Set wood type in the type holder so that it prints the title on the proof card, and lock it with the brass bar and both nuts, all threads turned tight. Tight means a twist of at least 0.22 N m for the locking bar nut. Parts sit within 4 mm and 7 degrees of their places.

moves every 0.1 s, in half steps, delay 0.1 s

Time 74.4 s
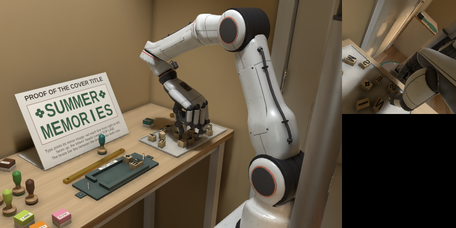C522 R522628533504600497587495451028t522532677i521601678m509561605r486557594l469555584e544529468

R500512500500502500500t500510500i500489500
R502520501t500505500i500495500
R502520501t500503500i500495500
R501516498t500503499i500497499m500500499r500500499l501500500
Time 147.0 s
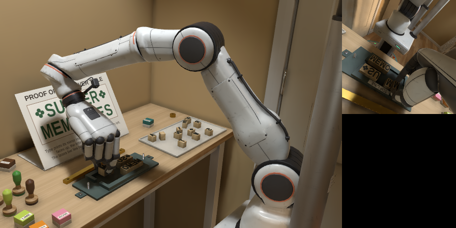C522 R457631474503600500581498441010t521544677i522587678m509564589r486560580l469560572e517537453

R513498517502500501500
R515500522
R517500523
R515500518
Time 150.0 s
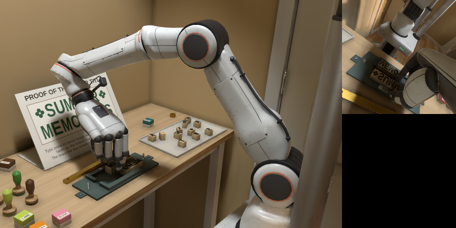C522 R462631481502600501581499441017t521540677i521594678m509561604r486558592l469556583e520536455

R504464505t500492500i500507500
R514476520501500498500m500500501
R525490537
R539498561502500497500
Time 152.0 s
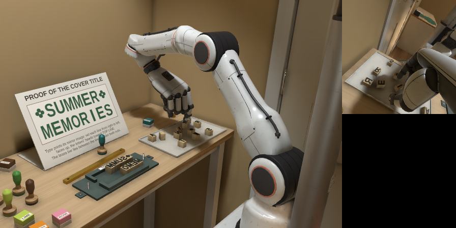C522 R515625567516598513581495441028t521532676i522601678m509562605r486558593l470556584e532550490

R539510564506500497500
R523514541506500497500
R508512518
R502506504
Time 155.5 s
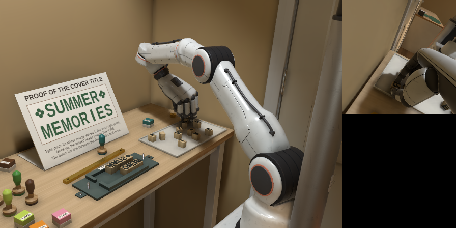C522 R521634580518597516580496440004t522548675i523583677m509562601r486557590l470556581e532558497

Ri500495499m500500496r500500496l501501497
Rt500506499m500500496r500501496l500501497
Rt500507498m500500496r499501496l500501497
Ri501493498m500500496r499501496l500501497
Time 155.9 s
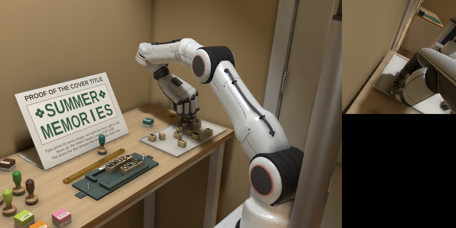C522 R521634580518597516580496440003t522548676i522583677m510562596r486558585l470558577e532558497

Rt501507498m500500496r499501496l500501497
Rm500500496r500501497l500501497
R501496498
R501486498m499501498r500502498l500501498
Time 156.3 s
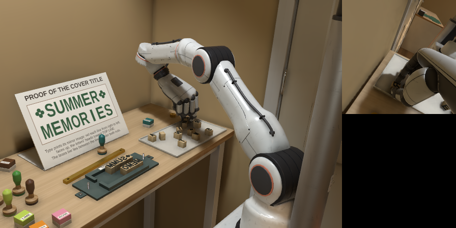C522 R521634580518597516580495440003t522548676i522583677m510562591r486559581l469559573e532558497

R501472498m499502498
R500458496
R498454487500498500500
R487468467500488500500
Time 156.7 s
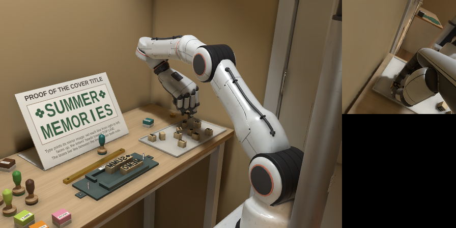C522 R521626579517597517580496441004t522548676i523583677m509564589r486560580l469560572e532556495

R476486445500478500500
R465496420501470498500
R460496406501466498500
R454496395500462500500
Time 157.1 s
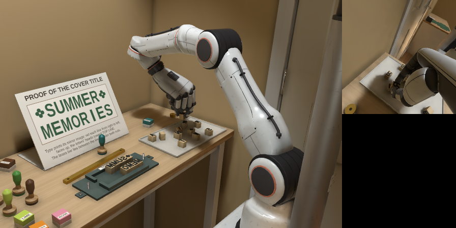C522 R513624564514597521591496459004t522548676i523583677m509564589r486560580l469560572e533540479

R451496392500458500500
R451498389498458499500
R452498390497458501500
R451498392497458501500
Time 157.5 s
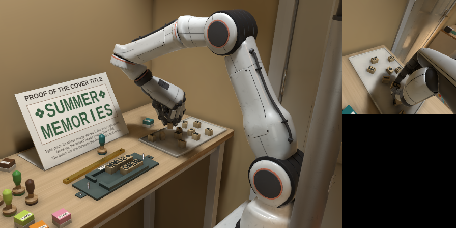C522 R502624540506597525600496492004t522548676i523583677m509564589r486560580l469560572e538528459

R453498393498460499500
R452498390498458499500
R453498393497458501500
R451498392497458501500
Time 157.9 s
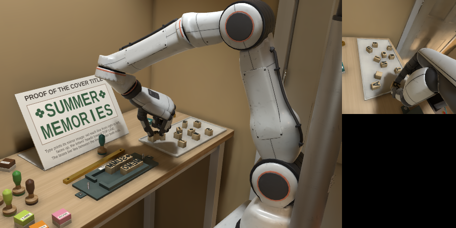C522 R490624517499597526597495524004t522548676i523583677m509564589r486560580l469560572e544522445

R453498393497458501500
R451498392497456501500
R451498392497456501500
R450498393497456501500
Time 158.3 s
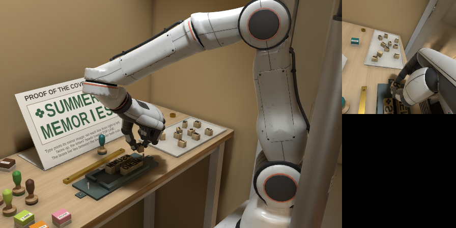C522 R478624493491597524583494555004t522548676i523583677m509564589r486560580l469560572e550520436

R453498397497458501500
R457502406496462502500
R465504425496468502500
R478506450496478500500
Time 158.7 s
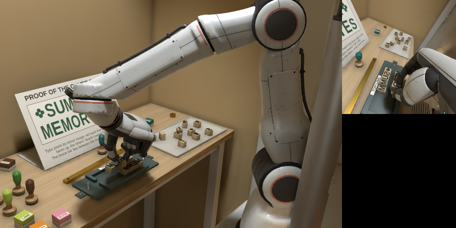C522 R468625472484597521564494576004t522548676i523583677m509564589r486560580l469560572e553519432

R489508475496490500500
R495506493496496502500
hold
hold
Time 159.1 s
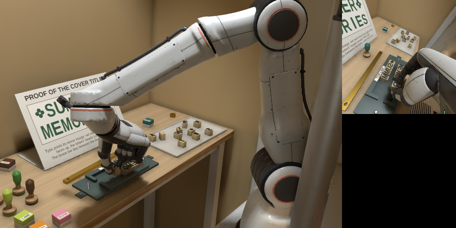C522 R466626468483597519560495580004t522548676i523583677m509564589r486560580l469560572e553519432

hold
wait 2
R501498503
R502500504
R502500504
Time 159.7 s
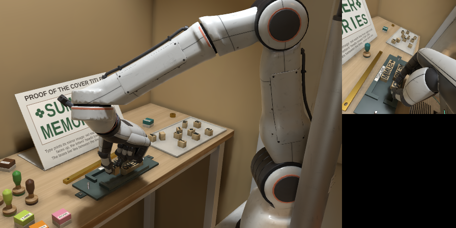C522 R466626469483597518561496579004t522548676i523583677m509564589r486560580l469560572e553519432

hold
hold
R502502501500502500500
R501506503498504499500
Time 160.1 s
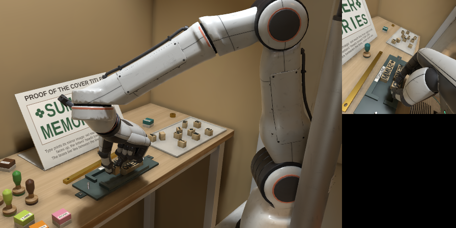C522 R466626469483597518561496579004t522548676i523583677m509564589r486560580l469560572e553519432

R501512503498504499500
R502516501
R502518501
R502516501
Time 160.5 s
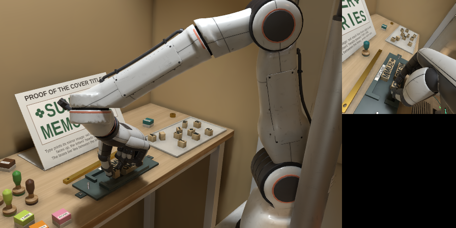C522 R466630469484597518562496578004t522548676i523583677m509564589r486560580l469560572e550520432

R502512501
R502506501
R504504500
R505504499
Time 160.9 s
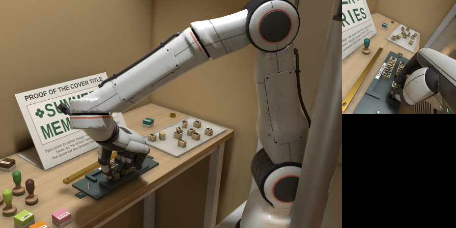C522 R466632469484597518562496578004t522548676i523583677m509564589r486560580l469560572e549520432

hold
Rt501505499i501495499r500501500
Rt500502500i500498500
Rt500499500i500501500r500499500
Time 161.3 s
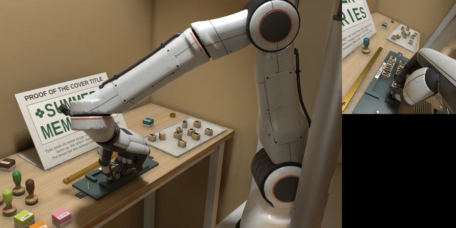C522 R467633469484597518562496578004t522548676i523583677m509564589r486561580l469560572e549520432

Rt500498500r500499500
Ri500501500
R502500501
hold
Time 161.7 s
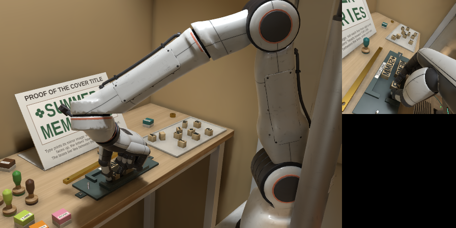C522 R467633469484597518562496578007t522546676i523585678m509564589r486560580l469560572e549520432

hold
R502488501
R502474501t500498500i500501500
R502462501t500492500i499509500m500498504r500499503l501498503
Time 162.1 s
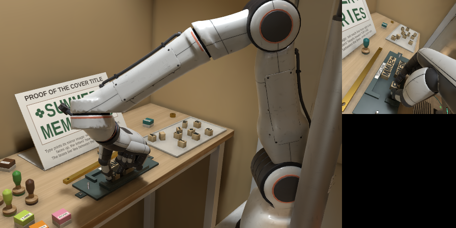C522 R467631469484597518562496578007t522546676i523585678m509564589r486560580l469560572e549520432

R504458505t500487501i499514500m500499506r500498506l500498505
R509470517498496499500i499513500m500499511r500499505l501497508
R518488533499490497500t499493500i499508500m500499509r500499509l501498507
R531496559498484496500t499497500m500501506l500500504
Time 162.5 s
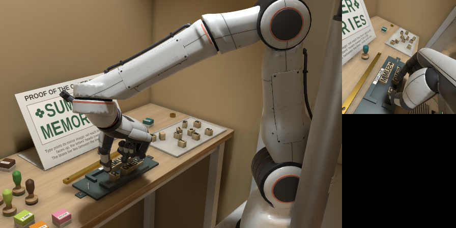C522 R469624472484597516559496580026t522533677i522600678m509562599r486558587l469556580e556519432

R542496579498476496500m500500503r500499506l500500502
R550498593499472495500m500500503l500500502
R555498601499470495500m500500503r500500502
R554496602499472493500m500500503l501500502
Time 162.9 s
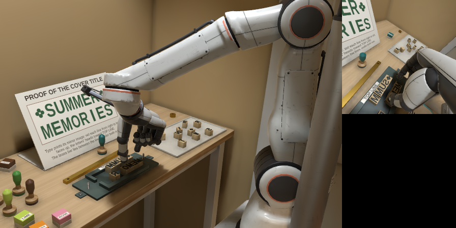C522 R477624489486598510544497590029t521532677i521601678m509562603r486557593l469556582e566518433

R554496602501472494500
R553498601503470495500l501499501
R555498601504470493500
R555496601504472493500
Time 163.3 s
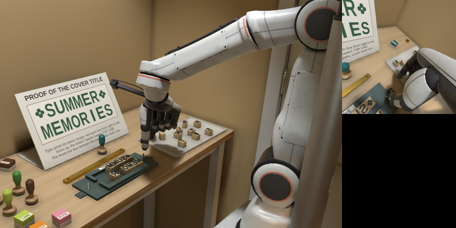C522 R491624513489599504519498598029t521532677i521601678m509562605r486557594l470555584e576518428

R554496600504472493500
R552496599507472492500
R552498599507472492500
R552498599504472493500
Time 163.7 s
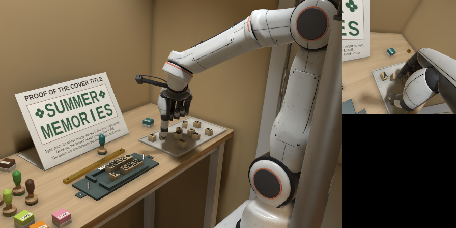C522 R502624534494600502496497600029t521532677i521601678m509562605r486557594l470555584e573518428

R551498596506472494500
R546502584507476495500
R538508566506482497500
R525512542505490496500
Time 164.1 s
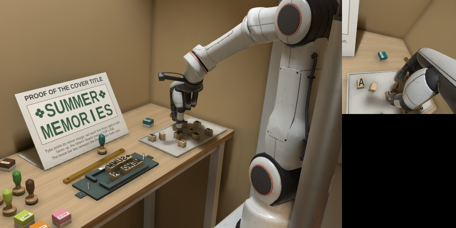C522 R511625551498600503478497598029t521532677i521601678m509562605r486557594l470555584e568518434

R513512521504496498500
R505508507
hold
hold
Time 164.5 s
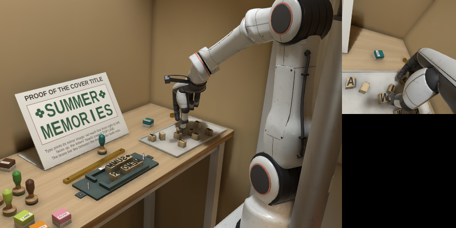C522 R514627555499600504475496597029t521532677i521601678m509562605r486557594l470555584e567518438

hold
hold
hold
R499500497
hold
